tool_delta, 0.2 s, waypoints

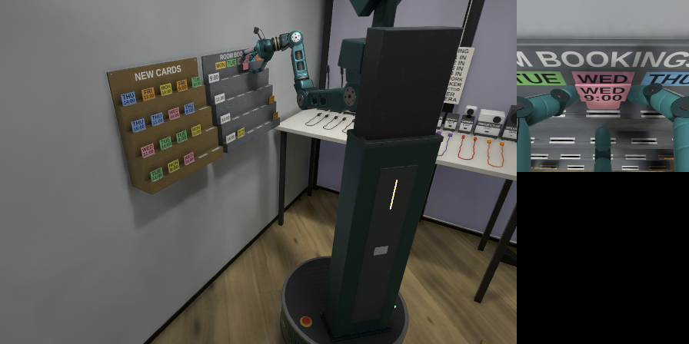R -49 224 1530, -68 57 45, 72 41 56, 55, tips 0 -36 152, 32 19 152, -29 17 152. Base. Camera 1367, 0 46 89, 100 1 0

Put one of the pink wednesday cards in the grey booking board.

R493504504500500500497t500502500i498498499m500500500 B500500500
